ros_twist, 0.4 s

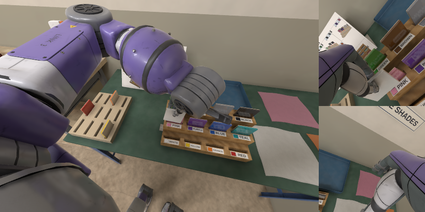R 502 -288 541, 0 0 -100, 100 0 0, 96, tips 15 -12 123, 21 106 124, 4 106 125, -13 107 122. L 371 87 210, -11 21 -97, -98 -20 7, 3, tips 15 -39 125, 19 -57 126, 4 -56 125, -13 -54 121. Base. Head 28 52. Camera 138 35 544, 54 29 -79, 47 -88 0

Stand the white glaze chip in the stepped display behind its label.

right_twist: {linear: {x: 0.000, y: 0.000, z: 0.000}, angular: {x: 0.00, y: 0.00, z: 0.00}}
right_gripper: {position: 0.096}
right_thumb: {thumb_x: 0.000, thumb_y: 0.000, thumb_z: 0.000}
right_index: {index_x: 0.000, index_y: 0.000, index_z: 0.000}
right_middle: {middle_x: 0.000, middle_y: 0.000, middle_z: 0.000}
right_ring: {ring_x: 0.000, ring_y: 0.000, ring_z: 0.000}
left_twist: {linear: {x: -0.058, y: -0.032, z: -0.144}, angular: {x: -0.11, y: -0.20, z: -0.04}}
left_gripper: {position: 0.000}
left_thumb: {thumb_x: -0.004, thumb_y: 0.002, thumb_z: 0.000}
left_index: {index_x: 0.000, index_y: 0.000, index_z: 0.000}
left_middle: {middle_x: 0.000, middle_y: 0.000, middle_z: 0.000}
left_ring: {ring_x: 0.001, ring_y: 0.002, ring_z: -0.002}
cmd_vel: {linear: {x: 0.000, y: 0.000}, angular: {z: 0.000}}
head: {pan: 0.00, tilt: 0.00}
